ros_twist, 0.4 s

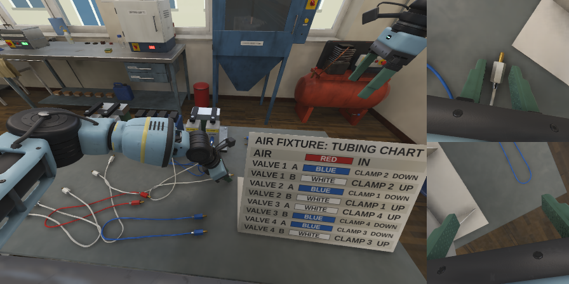R 621 -363 1190, 6 17 -98, 95 -31 0, 110. L 504 -16 875, 17 -45 -88, -94 -35 0, 31. Base. Head 5 44. Camera 169 7 1369, 72 6 -69, 9 -100 0

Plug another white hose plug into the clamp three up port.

right_twist: {linear: {x: 0.000, y: 0.000, z: 0.000}, angular: {x: 0.00, y: 0.00, z: 0.00}}
right_gripper: {position: 0.110}
left_twist: {linear: {x: 0.000, y: 0.000, z: 0.000}, angular: {x: 0.01, y: 0.00, z: 0.00}}
left_gripper: {position: 0.001}
cmd_vel: {linear: {x: -0.001, y: 0.000}, angular: {z: 0.000}}
head: {pan: 0.00, tilt: 0.00}
